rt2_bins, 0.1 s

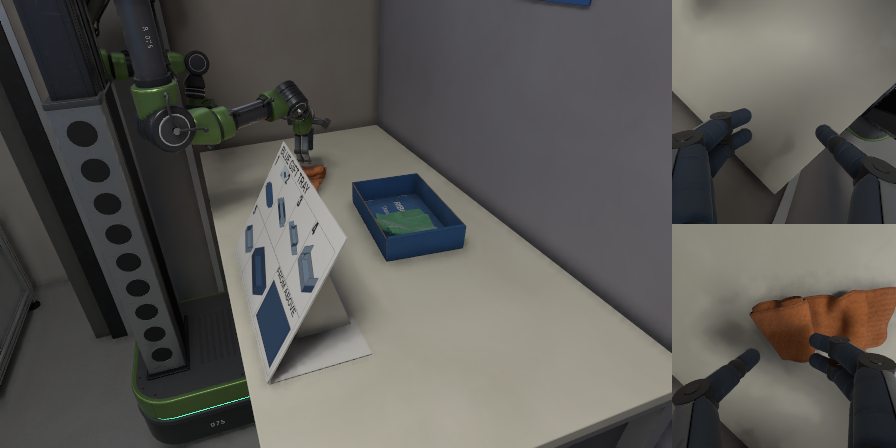R 442 25 90, 12 20 -97, -49 -84 -23, 50, tips 0 -34 145, 12 34 147, -12 33 146. L 189 204 113, 37 4 -93, -78 -52 -34, 66, tips 0 42 146, 12 -41 146, -12 -41 147. Base. Camera 156 -1223 625, 24 81 -53, 95 -30 -4

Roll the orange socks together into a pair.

0 131 133 125 118 133 130 172 128 128 128 128 128 128 128 128 128 128 128 128 128 128 128 120 128 128 128 128 128 128 128 128 128 128 128 128
